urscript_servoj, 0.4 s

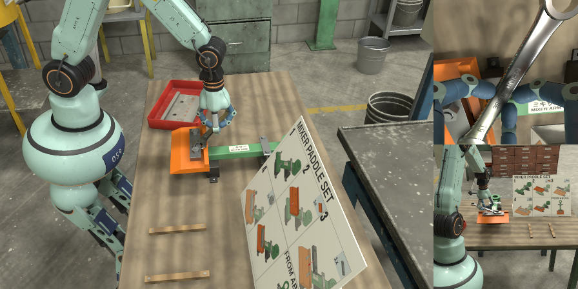R joints -2 17 114 0 40 20, 424 20 102, 1 0 -100, 95 -30 1, 19, tips 0 -21 132, 13 10 129, -11 11 129. Torso joints 274. Base. Camera 683 -880 783, -22 75 -62, 97 24 -4
servoj([-0.0428, 0.3003, 1.9952, -0.0063, 0.6950, 0.3568])
rq_move(221)
set_thumb([0.000, -0.021, 0.132])
set_index([0.013, 0.010, 0.129])
set_middle([-0.011, 0.011, 0.129])
set_torso([0.274])
set_base([0.000, 0.000, 0.0000])

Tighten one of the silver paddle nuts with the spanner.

servoj([-0.0151, 0.2979, 1.9960, -0.0016, 0.6980, 0.3251])
rq_move(247)
set_thumb([0.000, -0.015, 0.128])
set_index([0.012, 0.007, 0.128])
set_middle([-0.011, 0.007, 0.128])
set_base([0.000, 0.000, -0.0004])
